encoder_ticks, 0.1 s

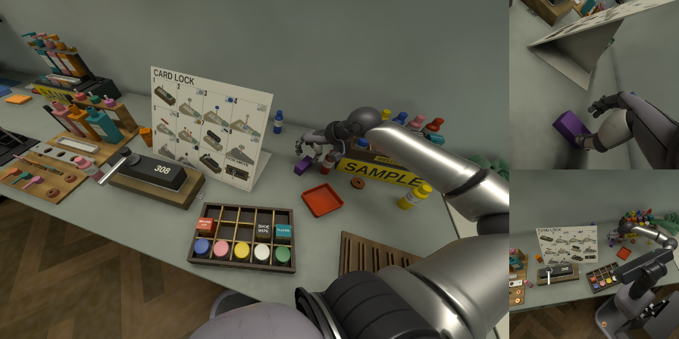R joints 142 84 45 112 -80 -57 -6, 467 -270 74, 0 0 -100, 85 53 0, 40, tips 13 13 105, 20 66 106, 5 66 105, -8 33 55. Torso joints 627. Base. Head -13 52. Camera 124 -19 494, 61 -13 -78, -22 -98 0
3663,3001,2555,3325,1142,1398,1977,40,13,13,105,20,66,106,5,66,105,-8,33,55,627,0,0,2048,1904,2636

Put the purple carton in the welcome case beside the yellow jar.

3655,3002,2549,3326,1136,1409,1976,40,13,13,105,21,65,106,5,66,105,-8,34,55,627,0,0,2048,1904,2636
